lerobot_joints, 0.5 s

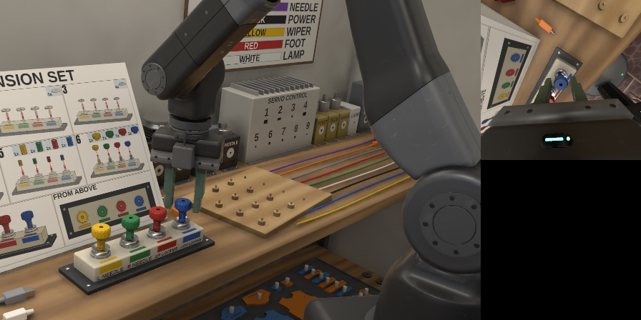R joints -43 40 99 0 42 65, 425 254 79, 0 0 -100, -37 -93 0, 37. Torso joints 462. Base. Camera -448 431 492, 90 -28 -34, -25 -96 11
{"j1.pos": -43.1, "j2.pos": 39.7, "j3.pos": 98.5, "j4.pos": 0.1, "j5.pos": 41.7, "j6.pos": 64.6, "grip.pos": 33, "t1.pos": 462.2, "forward.pos": 0.0, "left.pos": 0.0, "turn_left.pos": 0.0}

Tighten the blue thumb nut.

{"j1.pos": -43.2, "j2.pos": 39.7, "j3.pos": 98.5, "j4.pos": 0.1, "j5.pos": 41.9, "j6.pos": 1.4, "grip.pos": 33, "t1.pos": 462.2, "forward.pos": 0.1, "left.pos": -0.1, "turn_left.pos": 0.0}
